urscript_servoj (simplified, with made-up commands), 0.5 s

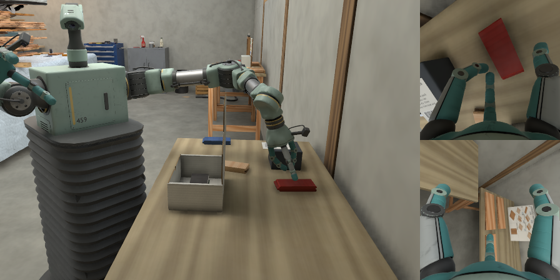R joints 3 109 33 137 -118 67 -71, 441 -310 373, 88 14 -46, 32 -89 33, 142, tips 0 -82 147, 71 41 147, -71 41 147. L joints 102 46 -113 76 -124 89 -36, 622 422 63, 22 25 -94, 74 -67 0, 58, tips 0 87 145, 10 -6 147, -10 -6 147. Torso joints 264. Base. Camera 1207 -497 503, -69 65 -31, 69 73 1
right: servoj([0.0557, 1.9107, 0.5764, 2.3993, -2.0663, 1.1653, -1.2436])
right: rq_move(0)
right: set_thumb([0.000, -0.082, 0.147])
right: set_index([0.071, 0.041, 0.147])
right: set_middle([-0.071, 0.041, 0.147])
left: servoj([1.7841, 0.8101, -1.9646, 1.3342, -2.1700, 1.5480, -0.6296])
left: rq_move(151)
left: set_thumb([0.000, 0.087, 0.145])
left: set_index([0.010, -0.006, 0.147])
left: set_middle([-0.010, -0.006, 0.147])
set_torso([0.264])
set_base([0.000, 0.000, 0.0000])

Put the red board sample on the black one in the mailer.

left: servoj([1.6816, 0.7895, -1.9446, 1.2394, -2.1629, 1.4515, -0.6317])
left: rq_move(152)
left: set_index([0.011, -0.006, 0.147])
set_base([0.000, 0.000, -0.0001])
